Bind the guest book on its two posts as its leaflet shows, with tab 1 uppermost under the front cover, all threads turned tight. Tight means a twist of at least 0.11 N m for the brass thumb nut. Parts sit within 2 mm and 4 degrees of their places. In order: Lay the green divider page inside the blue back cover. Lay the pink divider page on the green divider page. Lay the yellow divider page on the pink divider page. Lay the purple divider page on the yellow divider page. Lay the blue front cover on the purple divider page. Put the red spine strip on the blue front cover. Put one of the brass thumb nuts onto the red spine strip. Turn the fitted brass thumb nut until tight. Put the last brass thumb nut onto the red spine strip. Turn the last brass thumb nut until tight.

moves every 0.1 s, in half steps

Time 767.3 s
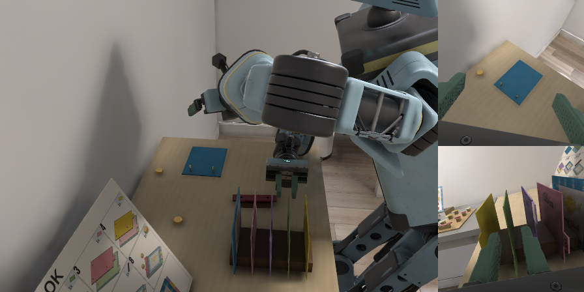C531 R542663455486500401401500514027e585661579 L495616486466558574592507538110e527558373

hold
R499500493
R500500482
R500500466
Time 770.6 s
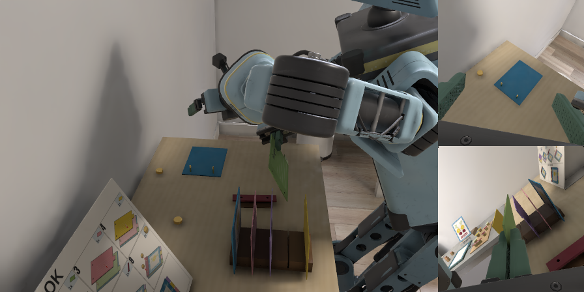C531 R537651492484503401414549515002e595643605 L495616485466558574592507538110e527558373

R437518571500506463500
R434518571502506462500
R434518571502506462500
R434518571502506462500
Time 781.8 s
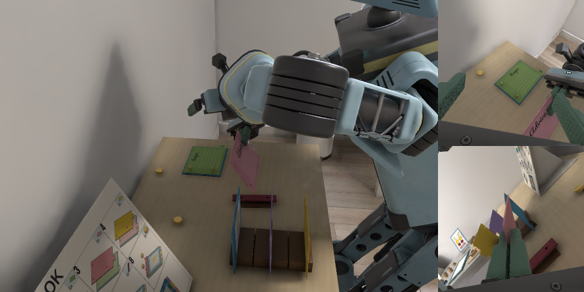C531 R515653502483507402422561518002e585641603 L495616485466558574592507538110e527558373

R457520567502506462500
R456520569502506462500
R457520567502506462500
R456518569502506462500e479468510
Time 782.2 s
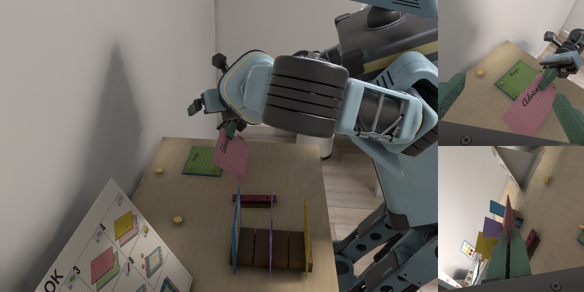C531 R505657517482514403444580522002e582635606 L495616486466558574592507538110e527558373

R457518567502506462500
R459520569503506463500
R460522567503506463500
R457518567502508462500
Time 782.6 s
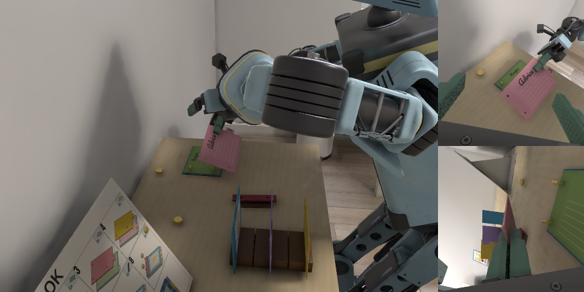C531 R496662532483521404469592526002e577630606 L495616486466558574592507538110e527558373

R457518567502508462500
R460518565503506463500
R462518561503504466500
R470514546502504475500
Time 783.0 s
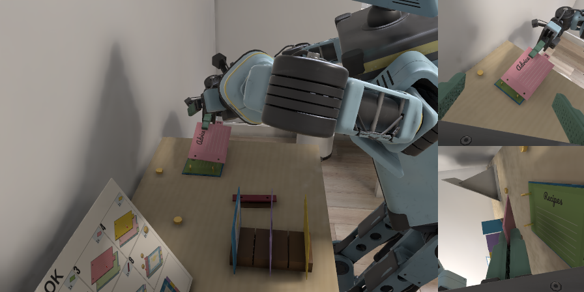C531 R487666546485528405497596528002e568627602 L495616486465558574592507538110e527558373

R482510528501504483500
R493506514501502492500
hold
R500500500
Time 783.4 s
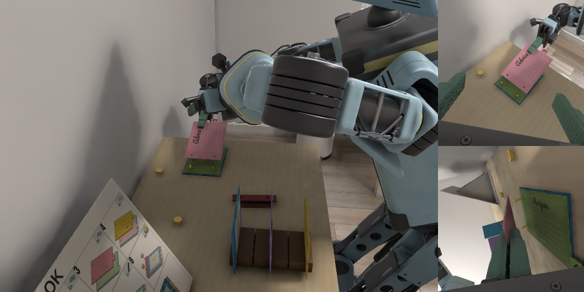C531 R484667549486529405505596529002e565626600 L495616486466558574592507538110e527558373

hold
hold
R499500496
R499502490
R497506481
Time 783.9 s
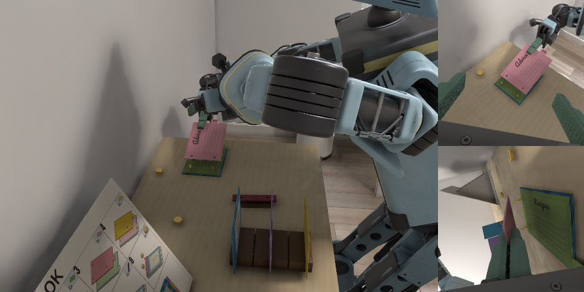C531 R484667548486530406505596529002e565626600 L495616486466558574592507538110e527558373

R496510477
R495512475498500501500
R496514477
R497516487
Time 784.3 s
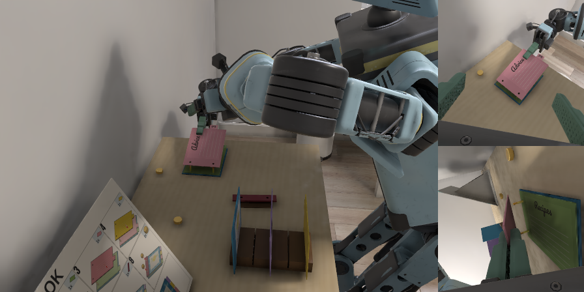C531 R484670543486529405504596529002e564628598 L495616485466558574592507538110e527558373

R499518496500502500500
R500518497
R500516500
R500510500
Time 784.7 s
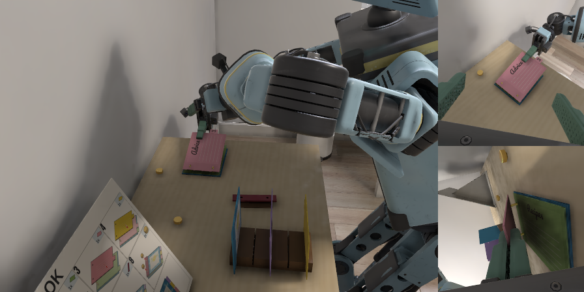C531 R483673543485529405504596529002e564630596 L495616486466558574592507538110e527558373

R500508500
hold
hold
hold
R500500500500500500519
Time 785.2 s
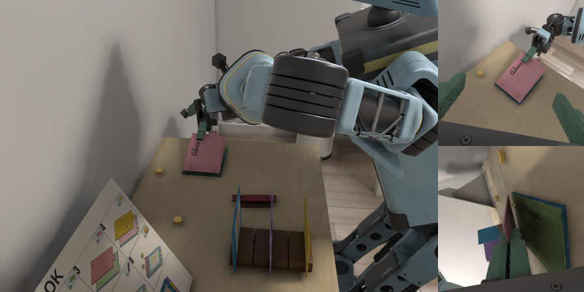C531 R483674543485529405504596529002e564630596 L495616486466558574592507538110e527558373

hold
hold
hold
R500500503500500500540
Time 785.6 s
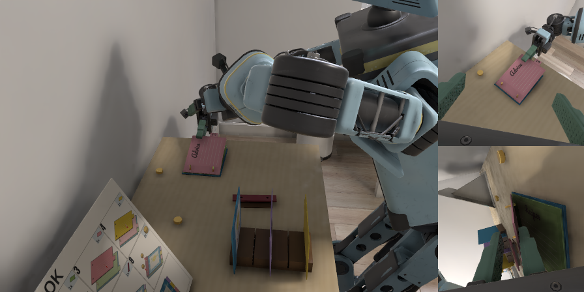C531 R483675543485529405504596529027e564630596 L495616486466558574592507538110e527558373

R502500509500500500540
R504498517500500500532
R506500529
R507500536
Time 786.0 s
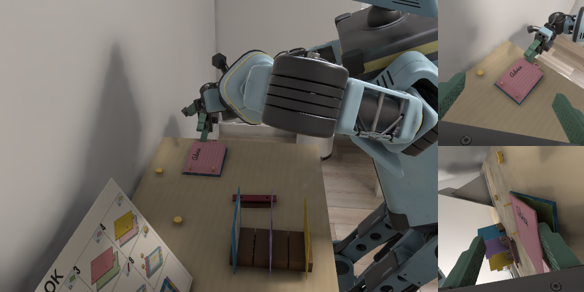C531 R484674546485529405504596529067e564630597 L495616485466558574592507538110e527558373

R505500540
R505494537500498503500
R504484530501498504500
R504462515503496513500
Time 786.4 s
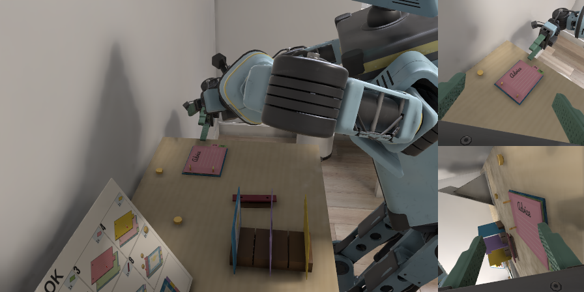C531 R485672555485529405501596529067e565629598 L495616486466558574592507538110e527558373

R503436497505492525500
R507426481506492532460
R517432465505492535500e535476539
R533454446504492536500
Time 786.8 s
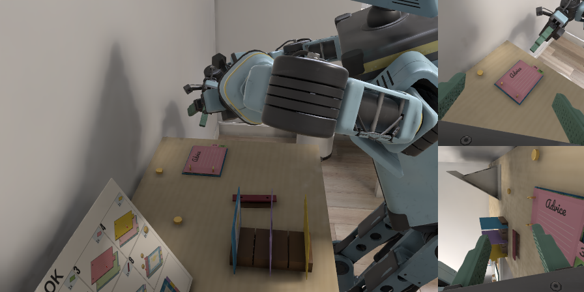C531 R488658549484529406477592532046e571624606 L495616485466558574592507538110e527558373

R547476429500492537500
R557492418498494538500
R562500412498494535500
R565502409498494535500
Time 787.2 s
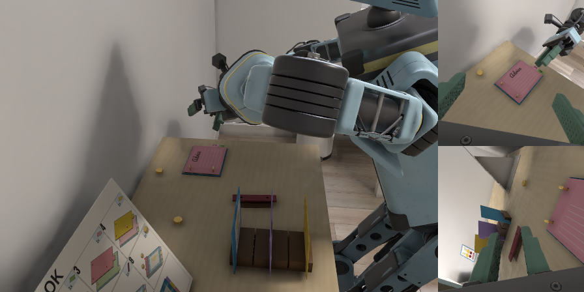C531 R499656534482524405454584530027e581627610 L495616486466558574592507538110e527558373

R564504412498494535500
R564504412500492537500
R564502412498492538500
R565502409497494537500
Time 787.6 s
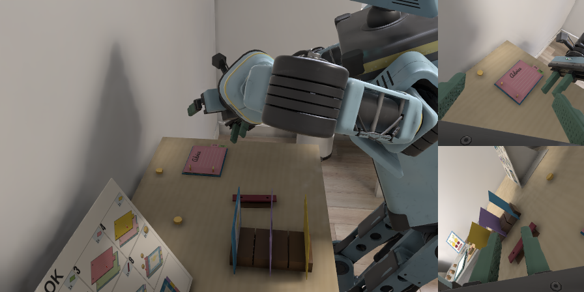C531 R515656512480516403429565525027e588633609 L495616486466558574592507538110e527558373

R566504411498494535500e514532486
R566504411500494537500e510532481
R566504411500494537500
R566504411498492535500
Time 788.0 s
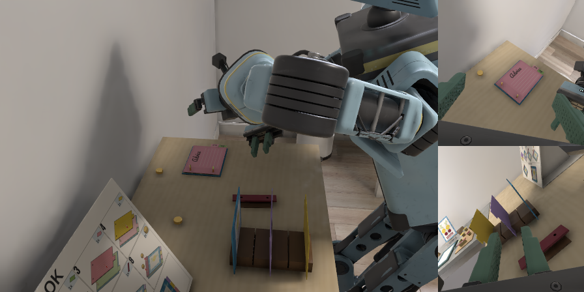C531 R530657493481510402412543521027e590641605 L495616486466558574592507538110e527558373

R566504411498492535500
R566504411498494535500
R566504411500494537500
R564504412498494535500
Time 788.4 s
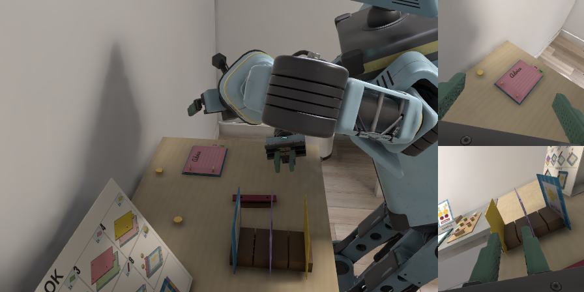C531 R545657473484503401403518516027e590650597 L495616486466558574592507538110e527558373

R563504413500494534500
R550512419500496528500
R527520430500496518500
R511526444
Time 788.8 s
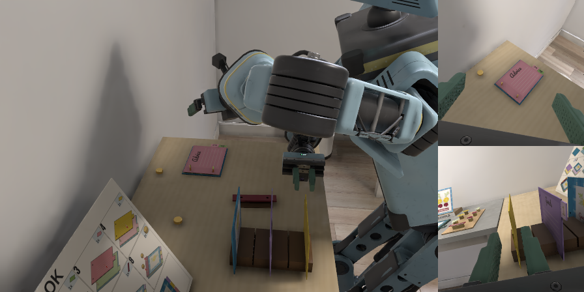C531 R554660457487499401401500513027e586657586 L495616486466558574592507538110e527558373

R500522463
R499514480500500500500
hold
hold
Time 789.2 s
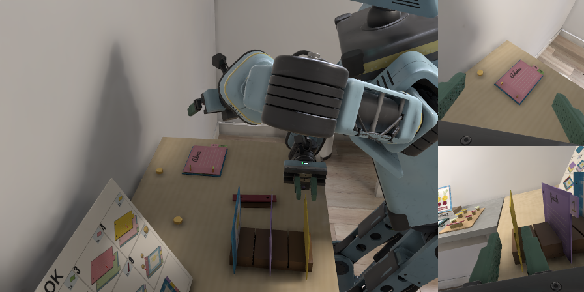C531 R554662453487499401401500513027e585660581 L495616486466558574592507538110e527558373

hold
hold
R498500494e480492498
R496500483e465490493
R493500467e445484481
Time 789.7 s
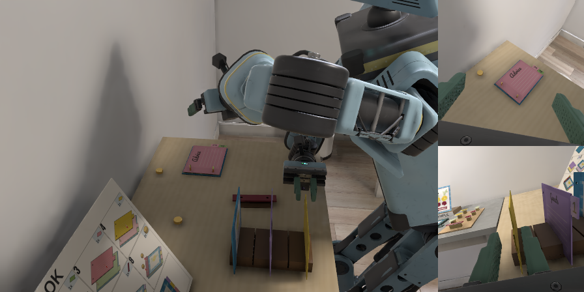C531 R553662451487499401401500513027e581659580 L495616486466558574592507538110e527558373

R494500455e423472471
R492498450e414464463
R493498451e426470458
R493502464e452480467
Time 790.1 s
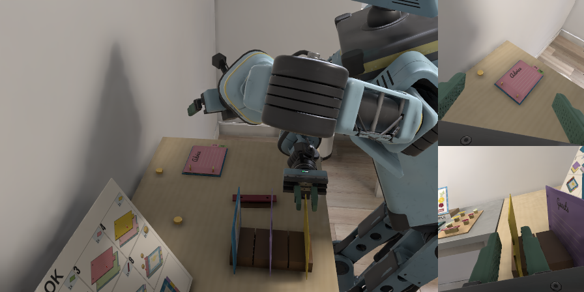C531 R552662441487499401401500513027e565653572 L495616485466558574592507538110e527558373

R498502478e475490479
R498500491e488494492
Re496498498
Re498500501
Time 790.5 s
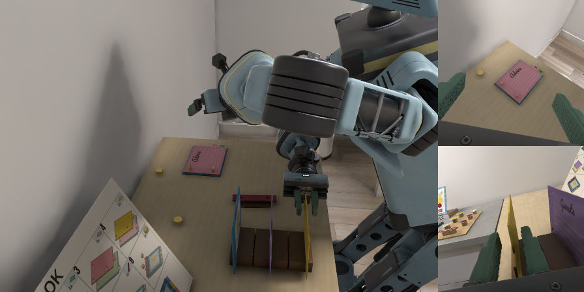C531 R551663438487500401401500513027e562651569 L495616486466558574592507538110e527558373

R500500500500500500474e500500500
Re500500500
Re500500500
Re500500500
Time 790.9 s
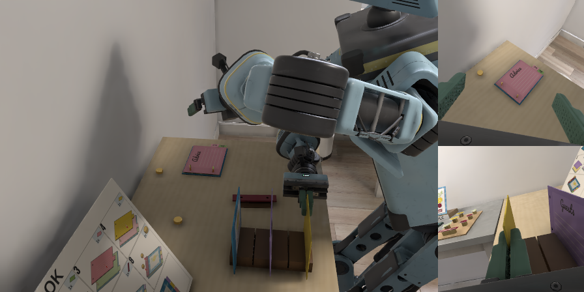C531 R552662438487500401401500513002e562651569 L495616486466558574592507538110e527558373

Re500500500
Re500500500
Re500500500
Re500500500
Re500500500
Re500500500
Re500500500
R500498500
R500490500
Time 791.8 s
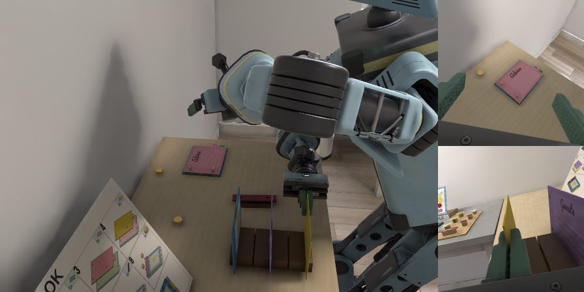C531 R551662438487500401401500513002e562651569 L495616486466558574592507538110e527558373

R501482502
R501470507
R501458517500500497500
R505462546499500490500
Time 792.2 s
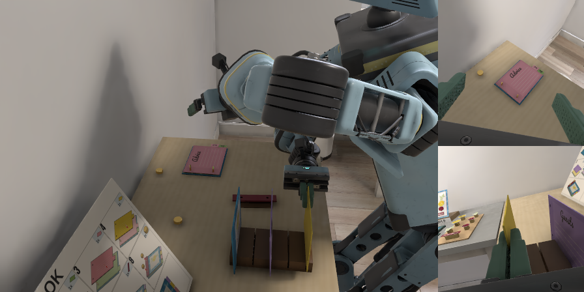C531 R552656440487500401401501513002e555644571 L495616485466558574592507538110e527558373

R508472574497500484500
R510478596495500478500
R511480606495500475500
R509484607495500473500
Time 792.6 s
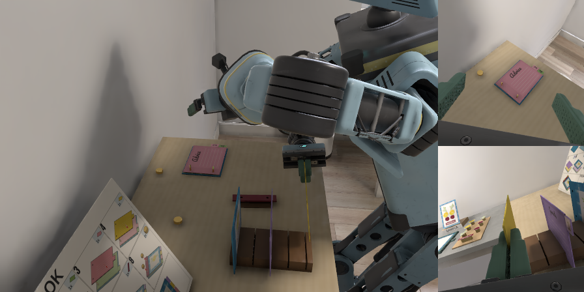C531 R553651459486500401402516513002e568642590 L495616486466558574592507538110e527558373

R506488607497500474500
R494494605498500473500
R479498596497502471500
R458504587496504467500
